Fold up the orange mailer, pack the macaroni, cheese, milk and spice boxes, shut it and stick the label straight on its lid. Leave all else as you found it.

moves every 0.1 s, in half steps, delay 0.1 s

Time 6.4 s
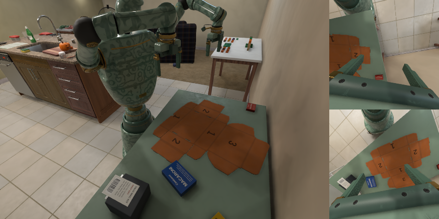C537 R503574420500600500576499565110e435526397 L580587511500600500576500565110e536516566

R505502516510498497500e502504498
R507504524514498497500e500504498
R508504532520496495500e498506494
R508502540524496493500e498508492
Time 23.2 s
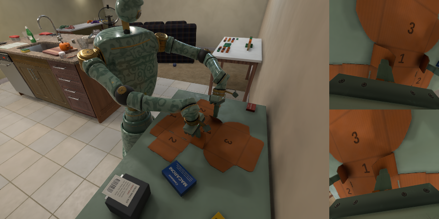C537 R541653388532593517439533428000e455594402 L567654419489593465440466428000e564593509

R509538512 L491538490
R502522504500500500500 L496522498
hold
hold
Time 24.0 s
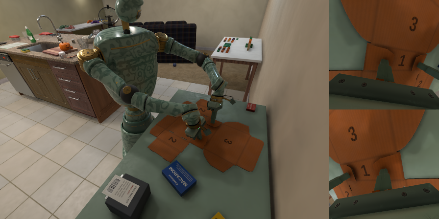C537 R542652389532593517439534428000e455593401 L566654418488593465440465428000e565592509

R466404504498500504500e463468450 L490404535506500498500
R436436506495498510500e443484445 L482440565510502497500
R404472510493498514500e422498438 L473476594516502497500
R387492513493498516500 L468494608518500495500
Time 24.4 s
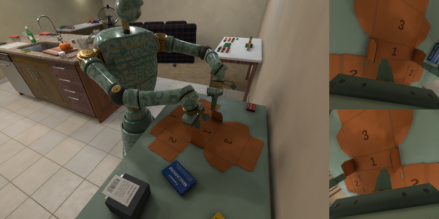C537 R530636391527595513438528427000e443589389 L562638430491595471439471426000e569584519

R383496513493498516500 L466496610520500495500
R385498513493498518500 L466498612520502495500
R385498513493498518500 L466500612520502495500
R385496513493498518500 L468500612520502495500
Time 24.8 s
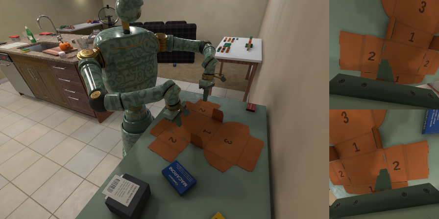C537 R509635393517598509436518425000e425588380 L556637450494598481438482424000e570580534

R383496513491498519500 L466498612520502495500
R385498513491498519500 L466498612520502495500
R391506512493498518500 L468506606518500495500
R416538509495500514500 L475540580514500497500
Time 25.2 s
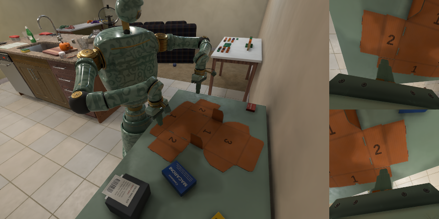C537 R485635396506600502436505423000e410584375 L549637473498600494436494423000e568577548

R448574507497500510500 L483574547510500499500
R476598505 L491596519506500500500e498530496
R494598504 L496598504
R498572504 L498570500
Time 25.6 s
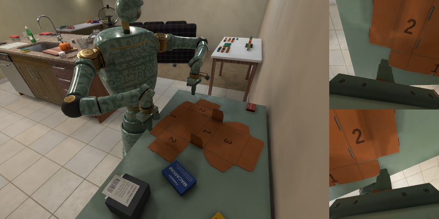C537 R476651397500600500436500423000e406594378 L546653482500600500436499423000e567583549

R498540502 L498540500
R498520500 L498520500
R498514500 L500514500
L500508500
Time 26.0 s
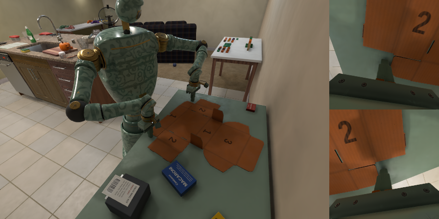C537 R476660397500600500436500423000e406598379 L546662482500600500436500423000e567585548

R502502500
hold
hold
R509500510 L491504490
R513498517 L483500483
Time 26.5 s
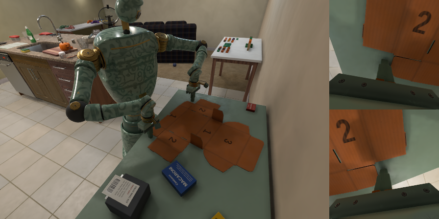C537 R476660398500600500436500423000e407598379 L546662481500600500436500423000e567586547

R511494515 L485496485
R504488506 L492490492
R504474506 L494476494
R507460512 L492460492
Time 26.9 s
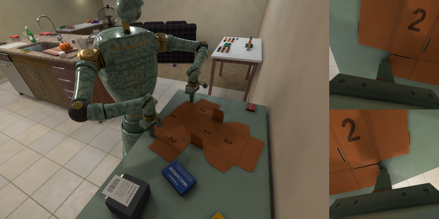C537 R477658400499600500436499423000e409596379 L544660479500600500436501423000e568585545

R515448519 L485446483
R517448523 L481446479
R502484504 L496484496
R483530481 L515528519
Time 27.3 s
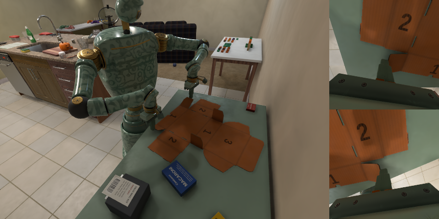C537 R479651401499600500436499423000e411592378 L543653478500600500436500423000e568582543

R481552479 L517552521
R491548490 L507550510
R500530502 L498530500
R506508508 L494506492
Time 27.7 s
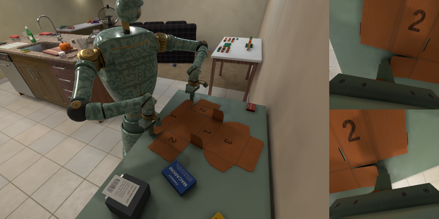C537 R477659399500600500436500423000e408597379 L544661480500600500436500423000e567586546

R509482512 L491482490
R509466514 L489464489
R517456521 L483454481498500500500
R524454531504500496500 L474454471496500504500
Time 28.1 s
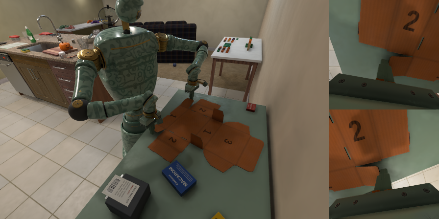C537 R479654402499600500436499423000e411594378 L542655478500600499436500423000e568584544

R535456542510500491500 L466458460490500509500
R541464552515500487500 L457464450485500513500
R545482555519498485500 L453480445481502517500
R545492555523500483500 L455490445479502517500
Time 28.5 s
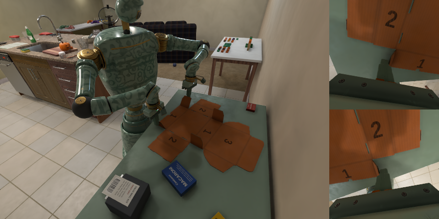C537 R487646411508599509437512424000e416593379 L534648468491599490437487424000e569584539

R545508557525500481500 L455506445477500519500
R543520556523500481500 L455520447477500519500e495526486
R537536546517500485500 L461536456483500515500
R528546534510500491500 L470544466488500509500
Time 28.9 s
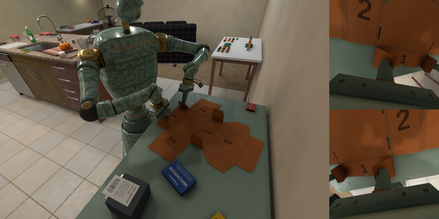C537 R496650422520595525439531427000e418602383 L525652457479595476439468427000e568590534

R515546523504500496500 L481544479
R507538512 L491538490
R500522504 L498522498
hold
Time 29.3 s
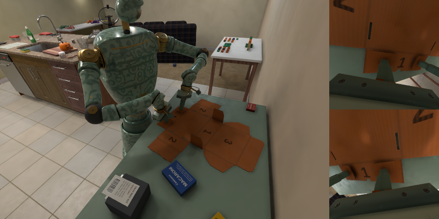C537 R499658425522594526440534428000e419607386 L522659454478594473440465428000e566595532

L500506502
hold
R498498500 L500498502
R500462500 L500462502
R500420498 L502420502
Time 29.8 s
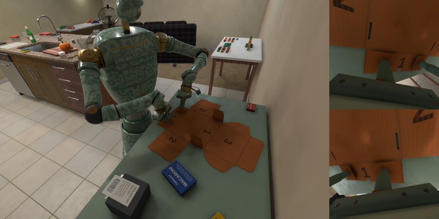C537 R499655425521594526440534428000e419606385 L523656454478594474440465428000e567593532

R498398492 L508400508
R493406478498500502500 L519406513502500498500
R485438447492500506500 L550438525508500494500
R477470415489500511500 L578470539512500491500
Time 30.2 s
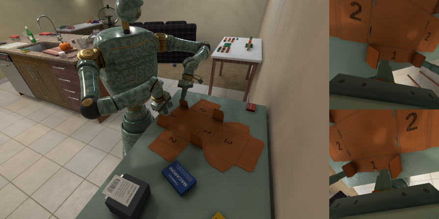C537 R497636417519596523439529427000e419593380 L530638457481595476439470427000e569583536

R472490401489500511500 L595488547513500489500
R470496398487500511500 L599496546513500489500
R470498396487500511500 L597498546515502489500
R470498398487500513500 L597498548515502489500
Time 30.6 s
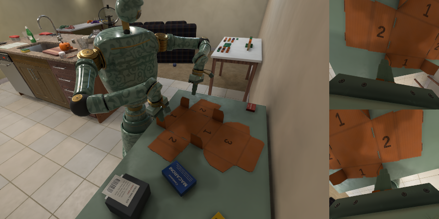C537 R490635395511598514437518425000e413588377 L551637467488598486437482425000e569578546

R470498398487500513500 L597498546513500487500
R470498398485500511500 L597498546513500487500
R470500398485500511500 L597500546513500487500
R472508403487502511500 L591508545513500489500
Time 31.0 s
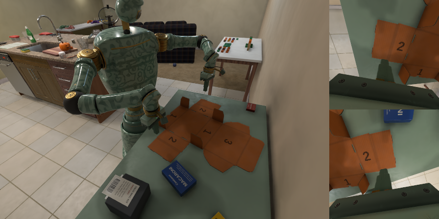C537 R484635373503600504436505424000e410584376 L572637477496600496436494424000e567576551

R480540433490502509500 L566542530510500491500
R490576463492500504500 L537576516506500494500
R497598488 L512596503e501526486
R500598500 L500596498
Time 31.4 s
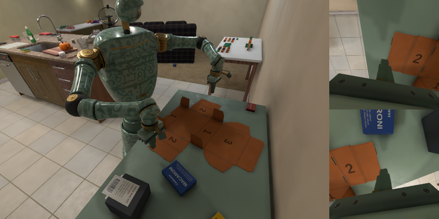C537 R482651366499600500435500424000e411591377 L579653481499600500436500424000e567580551

R500572506 L498570496
R500540504 L496542498
R500520502 L496522500
R500514502500500500500 L498514500
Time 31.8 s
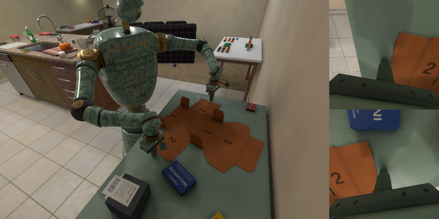C537 R482660366500600500435500424000e411597379 L579661480500600500435500424000e567584548

L500508500
hold
hold
R509502510 L494504492
R515498517 L487502487
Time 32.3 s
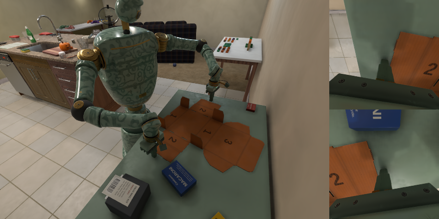C537 R483660366500600500435499424000e412597379 L579662480500600500436500424000e567584548

R515496517 L487498485
R504490506 L491492490
R502476504 L494476492
R507460510 L491460490
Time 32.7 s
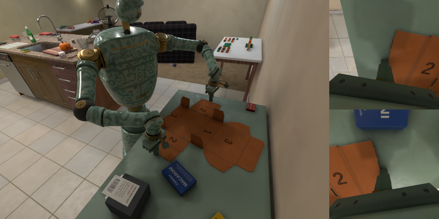C537 R484659368499600500435499424000e413596379 L578661479500600500435500424000e567584547

R515446519 L483448483
R519448523 L479448479
R504486506 L494484494
R485528485 L513526515
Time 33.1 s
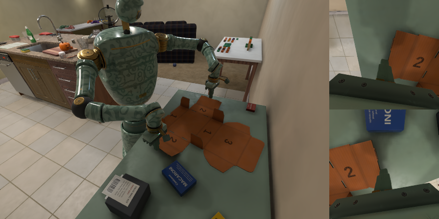C537 R486650370499600499435499424000e414592378 L576652477500600500436500423000e568581547

R481552483 L515550519
R489550491 L507550510
R500530502 L498530500
R507506510 L492506492
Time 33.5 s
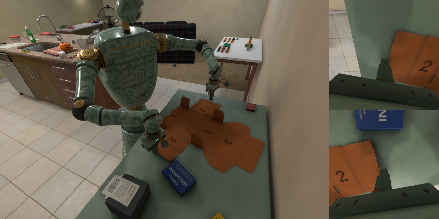C537 R484659367499600500435500424000e413597380 L578661479500600500435500424000e567584548

R509482512 L489482489
R511466513 L489466487
R519456523 L481456479498500502500
R528454534504500496500 L472454470
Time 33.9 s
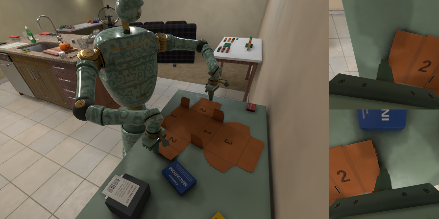C537 R485655369499600499435499424000e414594379 L577657478501600500436501423000e568583547

R539458546508498494500 L459456456492500506500
R545468557512498491500 L451466445489502511500
R543478552511500489500 L457478448487500511500e505494476
R541488552513500489500 L457486450487500511500
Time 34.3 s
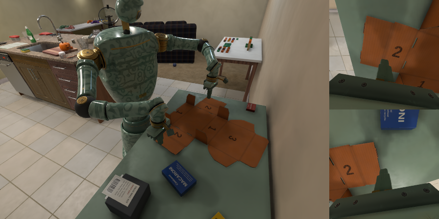C537 R493647378503600504436505423000e419592379 L569649468496600496436494424000e569581542

R539502550513502489500 L457500452487500511500
R539512546513500489500 L463512454489500511500
R532522538510500491500 L468522462490500509500
R524526531508500494500 L474524471492500506500
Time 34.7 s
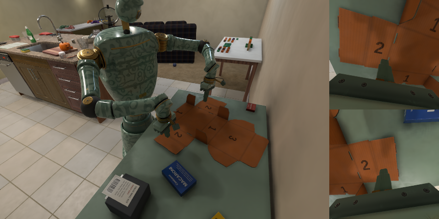C537 R502649389511598514437518425000e423595382 L560650457488598486437482425000e569584537

R513518517 L485516485494500504500
L494504494
R498498502500500498500
R498498500
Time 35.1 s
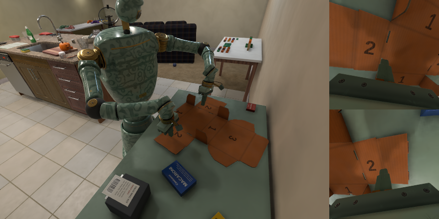C537 R504651391513598516437520425000e424597383 L558652455486598484437479425000e569586535

hold
R500492500 L500494500
R500458502 L500460502
R500426500500500500530 L502426504500500500530
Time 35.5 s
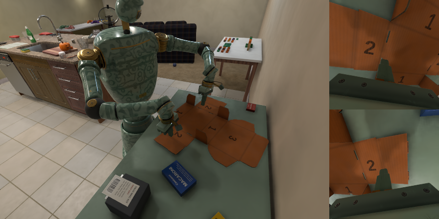C537 R504650391513598516437521425000e424596382 L558651455486598484437479425000e569584536

R502430500502502498500 L519428515498502500500
R504452502506502496540 L536452526496504504540
R508472502506504496535 L548474531494504506534
R510482499506504496540 L552484533492504506540
